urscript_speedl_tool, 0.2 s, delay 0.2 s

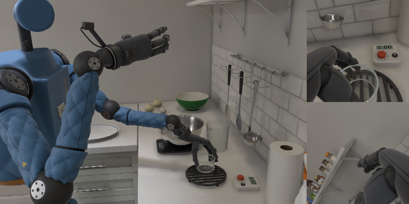R -29 55 848, 18 -16 97, 98 -6 -19, 96, tips 17 -13 122, 29 106 124, 6 107 125, -18 107 121. L 197 621 1106, 17 89 -41, -93 0 -36, 72, tips 16 -5 124, 28 -93 125, 6 -94 125, -16 -89 121. Camera 702, -1 29 96, 100 5 0

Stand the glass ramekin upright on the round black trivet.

speedl(in_tool([0.000, 0.000, 0.000, 0.00, 0.00, 0.00]), a=5) # right
rq_move(0) # right
set_thumb([0.000, 0.000, 0.000]) # right
set_index([0.000, 0.000, 0.000]) # right
set_middle([0.000, 0.000, 0.000]) # right
set_ring([0.000, 0.000, 0.000]) # right
speedl(in_tool([-0.019, 0.002, 0.035, 0.00, 0.00, 0.00]), a=5) # left
rq_move(102) # left
set_thumb([0.000, 0.000, 0.000]) # left
set_index([0.000, 0.000, 0.000]) # left
set_middle([0.000, 0.000, 0.000]) # left
set_ring([0.000, 0.000, 0.000]) # left
